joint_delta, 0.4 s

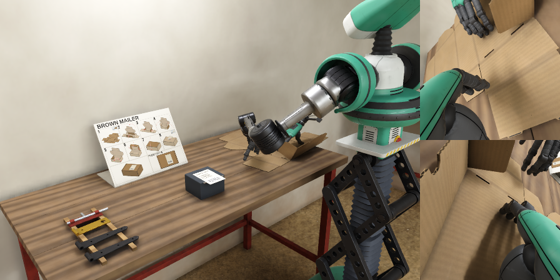R joints 51 35 -71 68 100 -55 -75, 482 -116 846, 2 3 -100, 3 100 3, 96, tips 15 -37 105, 21 130 107, 4 131 108, -13 131 104, -31 125 83. L joints 33 47 -48 95 68 -54 -45, 474 176 897, 16 12 -98, -33 94 6, 96, tips 15 15 121, 21 -104 125, 4 -110 124, -12 -110 120, -28 -107 100. Torso joints 381. Base. Camera -691 1292 1559, 75 -56 -34, -61 -79 -3

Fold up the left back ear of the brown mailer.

R494488488474490502500500t504509506i500500500m501471510r500500500l500501501 L532435487393401545524500t500500500i500496498m500500500r500500500l500500500 B500500500
